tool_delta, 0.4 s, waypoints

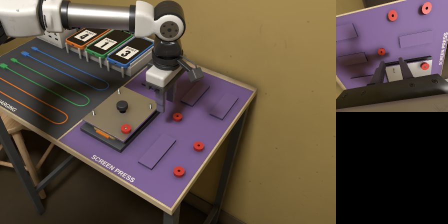R 8 538 597, -1 100 0, -51 0 -86, 37. Base. Camera 1471, 2 69 72, 100 -3 0

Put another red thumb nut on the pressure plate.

R517467520501500405500 B500500500
